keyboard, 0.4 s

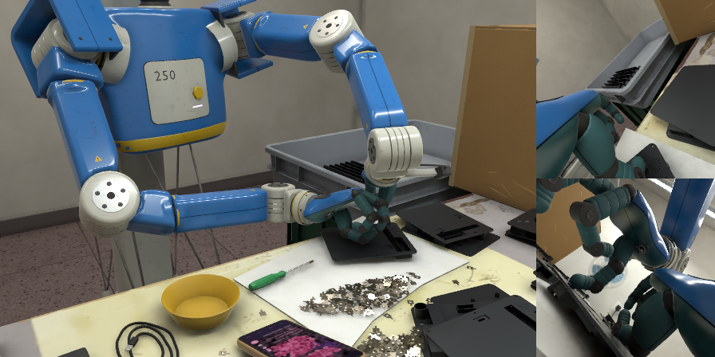R 193 365 736, 62 50 -61, 40 -87 -29, 0, tips 20 40 102, 18 62 108, 6 34 76. L 217 373 856, 7 98 18, 9 18 -98, 35, tips 15 -10 115, 15 -84 116, 6 -34 76. Base. Camera 1155, 0 33 94, 100 0 0

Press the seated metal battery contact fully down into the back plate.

L> d1 f3
